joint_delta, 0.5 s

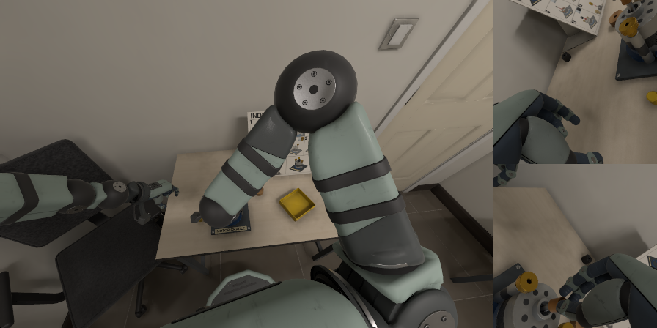R joints 135 -7 58 131 64 12 46, 395 -28 142, 3 -3 -100, 99 -10 4, 1, tips 13 32 104, 20 47 105, 5 44 103, -8 33 55. L joints 138 24 6 120 -11 1 -61, 462 165 111, 0 1 -100, -67 74 1, 26, tips 13 -13 104, 13 -66 105, 5 -36 62, -8 -34 55. Torso joints 720. Base. Head -16 51. Camera 124 -20 648, 61 -18 -77, -28 -96 0

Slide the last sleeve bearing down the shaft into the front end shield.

R481490486495494516503505t500501500i500500500m501511506r500500500 L500499501496500496502499t500500500i500500500m500500500r500500500 T499
